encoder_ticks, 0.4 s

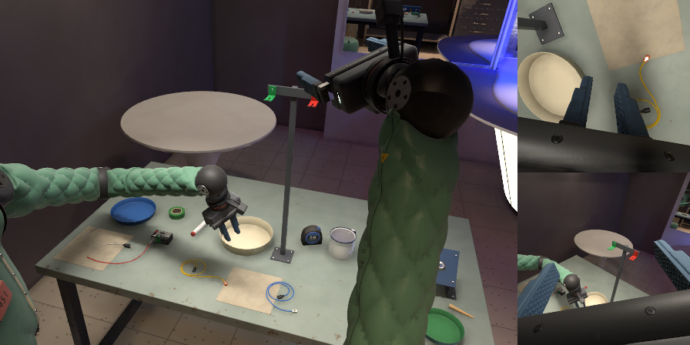R joints 76 31 -18 99 -64 73 -37, 720 -146 804, 4 100 -7, 93 -1 36, 110. L joints 40 52 -40 124 -126 103 -19, 685 290 169, 29 3 -96, -90 -34 -28, 27. Torso joints 667. Camera 382 -704 977, 31 81 -50, 94 -34 3
2913,2398,1838,3170,1320,2879,1632,110,2506,2635,1598,3464,614,3214,1831,27,667

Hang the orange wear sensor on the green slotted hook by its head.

2912,2399,1838,3171,1320,2878,1632,110,2510,2620,1504,3409,693,3205,1741,27,668
